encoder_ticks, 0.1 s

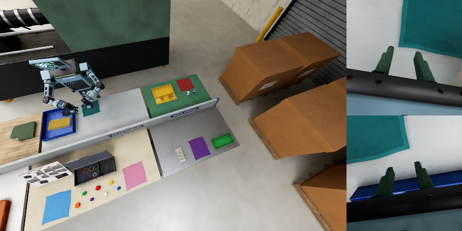R joints 80 20 -74 83 -111 95 -33, 504 -90 143, 0 1 -100, 100 2 0, 42. L joints 91 28 -91 87 -98 84 -29, 498 136 143, -1 -1 -100, -100 -3 1, 42. Torso joints 503. Base. Camera 1795 928 1829, -40 20 -90, 35 93 6
2955,2278,1206,2987,789,3126,1676,42,3082,2371,1013,3042,928,3001,1719,42,503,0,0,2048

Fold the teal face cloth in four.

2955,2280,1206,2990,789,3125,1677,42,3083,2370,1013,3043,928,3001,1721,42,503,0,11,2048
